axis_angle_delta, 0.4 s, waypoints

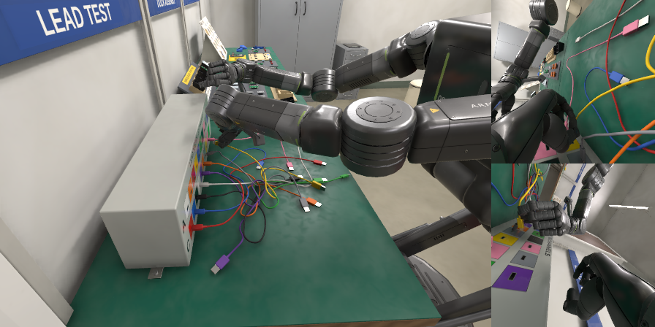R 680 -245 200, 91 42 -6, -38 87 32, 10, tips 17 29 107, 18 65 108, 6 44 74, -10 41 66, -22 39 59. L 616 -153 47, 43 -27 -86, 53 85 0, 0, tips 18 -43 106, 19 -52 109, 7 -45 62, -10 -44 55, -22 -42 50. Base. Camera 569 512 431, -2 -83 -56, -100 4 -2

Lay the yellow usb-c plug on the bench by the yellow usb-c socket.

right position: 0.0 0.0 0.0; thumb: 0.0 0.0 0.0; index: 0.0 0.0 -0.1; middle: 0.0 0.0 0.0; ring: 0.0 0.0 0.0; little: 0.0 0.0 0.0
left position: -0.1 -0.3 -0.1; rotation: 0.03 0.03 1.00 4.5; thumb: 0.2 -1.5 -1.1; index: 0.4 1.7 -1.3; middle: 0.0 0.0 0.1; ring: 0.0 0.0 -0.1; little: 0.0 0.0 0.1
